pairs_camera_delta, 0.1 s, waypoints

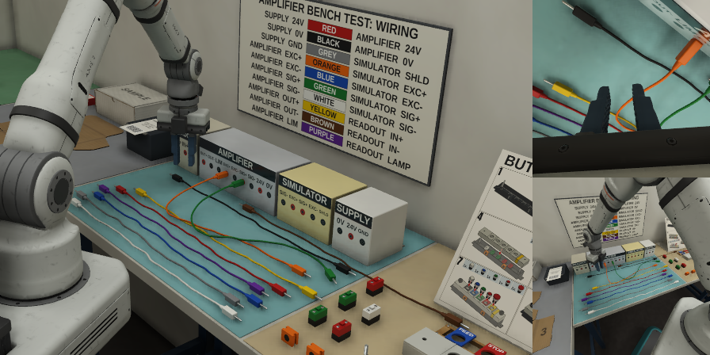R -189 -41 1616, -4 92 39, 99 10 -14, 24. Base. Camera 700, 4 -92 -40

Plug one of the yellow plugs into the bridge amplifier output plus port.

position x=-35 y=+5 z=-3 rotation rx=+0.8 ry=-16.1 rz=-6.7 | base forward=+0 left=+0 turn_left=+0.0
